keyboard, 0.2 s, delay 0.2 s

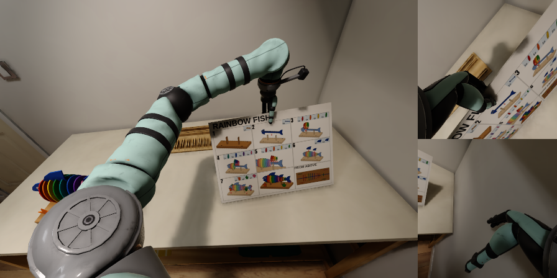R 493 156 39, 0 100 0, 70 0 71, 81, tips 13 -11 103, 18 88 105, 3 89 106. L 168 332 462, 0 87 -50, 0 -50 -87, 0, tips 13 -33 104, 17 -44 104, 3 -42 105. Base. Head 45 33. Camera 1333, -8 64 76, 99 13 0

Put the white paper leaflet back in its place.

L> z5 thumb 0 3 0 index 0 -2 0 middle 0 -2 0
